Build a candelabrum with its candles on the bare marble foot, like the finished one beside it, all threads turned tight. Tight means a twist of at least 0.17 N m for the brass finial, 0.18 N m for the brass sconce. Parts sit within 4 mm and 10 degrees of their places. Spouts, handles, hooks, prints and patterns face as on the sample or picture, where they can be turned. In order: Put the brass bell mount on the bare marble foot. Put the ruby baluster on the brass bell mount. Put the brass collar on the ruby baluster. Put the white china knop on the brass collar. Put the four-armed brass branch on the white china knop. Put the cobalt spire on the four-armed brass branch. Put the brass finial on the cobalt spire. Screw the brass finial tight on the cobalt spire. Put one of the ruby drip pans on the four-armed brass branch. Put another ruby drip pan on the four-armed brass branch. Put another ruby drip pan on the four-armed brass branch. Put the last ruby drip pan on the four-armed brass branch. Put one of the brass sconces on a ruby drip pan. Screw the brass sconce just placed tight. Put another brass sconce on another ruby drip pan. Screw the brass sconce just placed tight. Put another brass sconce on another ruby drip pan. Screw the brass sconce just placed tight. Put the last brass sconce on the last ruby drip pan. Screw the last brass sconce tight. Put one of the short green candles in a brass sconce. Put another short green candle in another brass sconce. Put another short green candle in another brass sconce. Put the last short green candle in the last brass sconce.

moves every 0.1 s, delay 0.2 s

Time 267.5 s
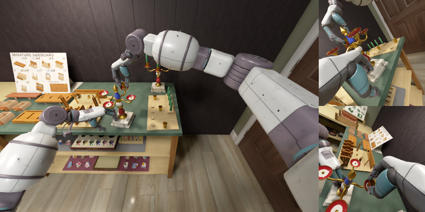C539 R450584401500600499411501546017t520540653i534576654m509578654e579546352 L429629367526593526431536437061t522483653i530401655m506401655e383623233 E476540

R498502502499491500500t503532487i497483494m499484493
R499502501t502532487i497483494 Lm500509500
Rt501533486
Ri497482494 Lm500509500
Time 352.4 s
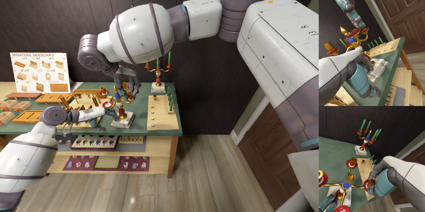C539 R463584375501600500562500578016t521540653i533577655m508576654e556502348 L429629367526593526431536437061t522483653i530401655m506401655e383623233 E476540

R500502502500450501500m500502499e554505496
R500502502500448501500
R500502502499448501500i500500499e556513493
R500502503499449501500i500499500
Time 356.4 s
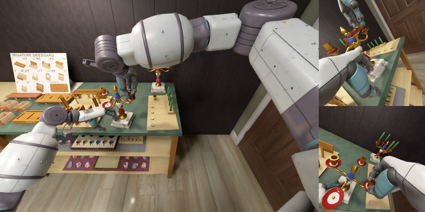C539 R463584375499600500534501594013t521540653i534574654m509574654e571512350 L429630367525593526431536437061t522483653i530401655m506401654e382623233 E476540

R498502501500520498500
R498502502500509499500e486491497
R499502502 Lm500507501
Rt504519494i498490496m499492497
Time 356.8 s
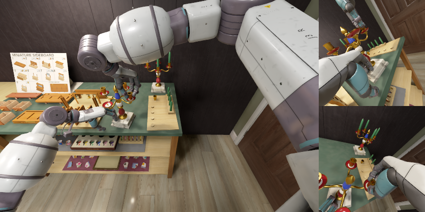C539 R463584375500600500568500574013t520541652i533574654m509574654e556504349 L429630367526593526431536437061t522483653i530401655m506401654e383623233 E476540

hold
hold
R499503502t503516495i499491497m500493497
R500503503499498500500t501506498i500497499m500498499
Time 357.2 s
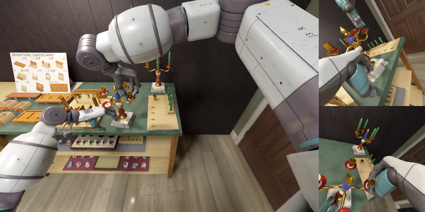C539 R463584375500600500569500572013t521541652i533575654m508574654e555503348 L429629367526593526431536437061t522483653i530401655m506401654e383623233 E476540

R500503503499489500500t500499500i500501500m500501500
R500503503500477500500
R500503502500464500500t500499500i499501500m500501500e533498498
R500503502500454500500m500502500
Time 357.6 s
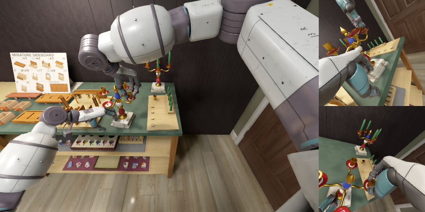C539 R464584375500600500562500579016t521539653i534576654m508575653e556503348 L429629367526593526431536437061t522483653i530401655m506401654e383623233 E476540

R500502502500449501500t500498500i500502500m500503500e554504495
R500501502500448501500
R500500502499448501500e556511492
R500501503499449501500i500501500m500501500
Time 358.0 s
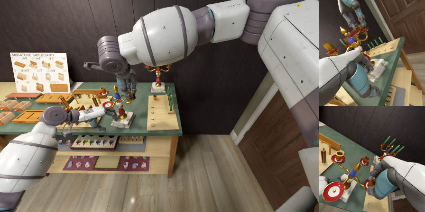C539 R464585375501600500504500600019t521538653i533578654m508577653e572503347 L429629367526593526431536437061t522483653i530401655m506401654e383623233 E476540

R500501503499453502500i500501500e543511491
R500502503499457502500i500501500m501501500e533508492
R499500503499461502500t500499501m501501501
R499502503499464502500m501501501e517512497
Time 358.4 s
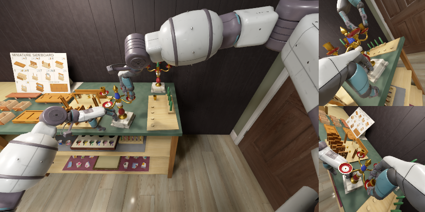C539 R464585375502600500440501580021t521537653i533579654m508579654e591508344 L429629367526593526431536437061t522483653i530401655m506401654e382623233 E476540

R499502504499466502500i500501500
R499501504499466501500
R500501503499467501500t501500500
R499502503499467501500e498523506
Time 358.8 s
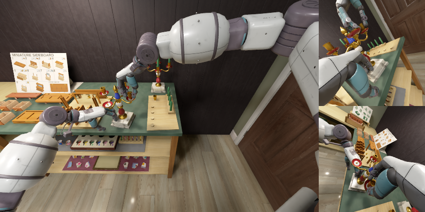C539 R464584375501600500409501541023t521536654i534580654m509580654e598511343 L429629367526593526431536437061t522483653i530401655m506401654e382623233 E476540

R499502503499466500500
R498502503499463500500
R499502503499460500500t500502500m500499500e477525512
R499502503499462500500t500505500i500497500m500496500
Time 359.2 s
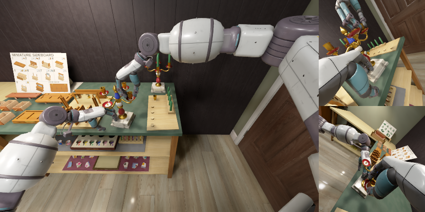C539 R464584375500600501400500495023t521536654i534580654m509580654e597520345 L429629367525593526431536437061t522483653i530401655m506401654e382623233 E476540

R498501502499467500500t500506500i500496500m500495500
R498502502499478499500t500505500i500496500m500495500e478507507
Rt500500499i500496500m500499500
R499502502499506499500t500504499i500499500m500499500
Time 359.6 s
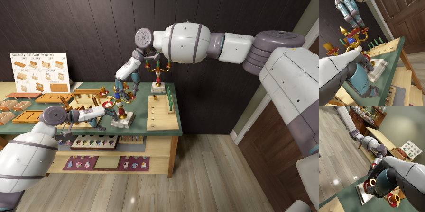C539 R464584375499600501414499448017t522539654i534577654m509576655e589529349 L429629367525593526431536437061t522483653i530401655m506401654e382623233 E476540

R499503501499519499500t500514496i499496499m499495498
R500502502499530500500t501521494i499494498m499492497e523487492
R499501502500536500500t501517495i499495498m499493497
R499501501500539500500t502517495i499494498
